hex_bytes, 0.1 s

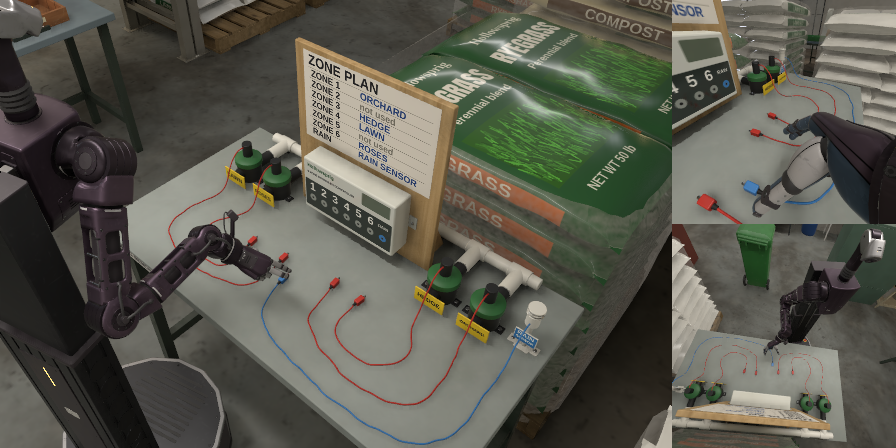R -165 1105 992, 29 80 53, 83 6 -55, 81, tips 13 -11 103, 20 89 104, 5 90 105, -9 33 56, -18 32 51. Base. Camera 1232, 0 70 72, 100 0 0

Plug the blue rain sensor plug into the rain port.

7C87EF8797F57BE7FD2DD80084D8008007A68008007C0800800800800800800800800800800
